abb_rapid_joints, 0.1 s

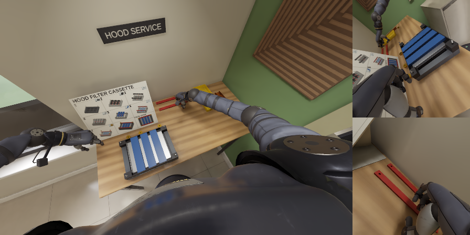R joints 40 35 -60 73 37 -39 26, 621 -215 63, 3 2 -100, 97 26 3, 21, tips 17 21 107, 17 72 107, 6 43 74, -10 40 66, -22 39 60. L joints 69 69 -102 90 126 -48 -89, 438 329 137, 0 0 -100, -7 100 0, 40, tips 15 -9 124, 15 -84 126, 6 -44 74, -10 -40 66, -21 -39 60. Torso joints 931. Base. Head -18 58. Camera 116 -22 747, 50 -16 -85, -31 -95 0
T_ROB_R: MoveAbsJ [40.0,35.4,-60.5,73.0,37.2,-39.0,26.3], vmax, fine, tool0;
T_ROB_R: g_MoveTo 21.5;
T_ROB_R: Set_thumb [16.5,21.4,106.6];
T_ROB_R: Set_index [16.8,72.4,107.2];
T_ROB_R: Set_middle [6.0,43.3,74.3];
T_ROB_R: Set_ring [-9.7,39.9,66.2];
T_ROB_R: Set_little [-21.6,38.7,60.0];
T_ROB_L: MoveAbsJ [68.7,68.6,-101.8,89.8,126.1,-48.3,-89.0], vmax, fine, tool0;
T_ROB_L: g_MoveTo 39.7;
T_ROB_L: Set_thumb [15.1,-9.2,124.3];
T_ROB_L: Set_index [14.8,-84.0,125.7];
T_ROB_L: Set_middle [6.2,-43.7,73.8];
T_ROB_L: Set_ring [-9.6,-40.0,66.2];
T_ROB_L: Set_little [-21.0,-39.0,59.6];
Set_torso [930.6];
Set_base [0.0,0.0,0.0];
Set_head [-18.1,58.0];

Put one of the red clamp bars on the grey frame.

T_ROB_R: MoveAbsJ [42.1,27.0,-58.2,59.8,31.3,-38.0,31.1], vmax, fine, tool0;
T_ROB_R: g_MoveTo 21.8;
T_ROB_R: Set_thumb [16.4,21.1,106.9];
T_ROB_R: Set_index [16.9,72.6,107.3];
T_ROB_R: Set_middle [6.0,43.3,74.4];
T_ROB_R: Set_little [-21.4,38.7,60.2];
T_ROB_L: MoveAbsJ [68.7,68.6,-101.8,89.7,126.1,-48.4,-89.1], vmax, fine, tool0;
T_ROB_L: g_MoveTo 39.5;
T_ROB_L: Set_thumb [15.0,-8.9,124.3];
T_ROB_L: Set_index [14.8,-84.2,125.7];
T_ROB_L: Set_middle [6.3,-43.5,73.4];
T_ROB_L: Set_ring [-9.7,-40.0,65.8];
T_ROB_L: Set_little [-21.0,-38.6,60.0];
Set_head [-18.2,57.9];
